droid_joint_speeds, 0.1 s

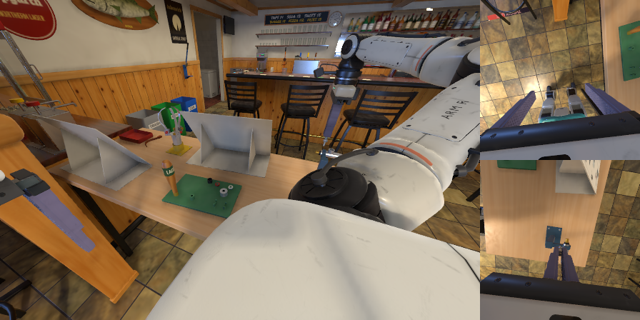R joints 55 138 -65 77 115 -96 -57, 33 -711 1141, 1 1 -100, 4 -100 -1, 8. L joints 118 8 -88 90 118 -96 84, 371 -32 1156, 0 0 -100, 0 -100 0, 128. Torso joints 406. Base. Head -66 34. Camera 106 -81 1393, 34 -75 -57, -91 -41 0

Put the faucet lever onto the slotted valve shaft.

[0.10, -0.08, -0.18, -0.38, -0.10, -0.01, -0.36, 0.96, 0.00, 0.00, 0.00, 0.00, 0.00, 0.00, 0.00, 0.00, 0.000, 0.000, 0.000, 0.00, 0.00, 0.00]
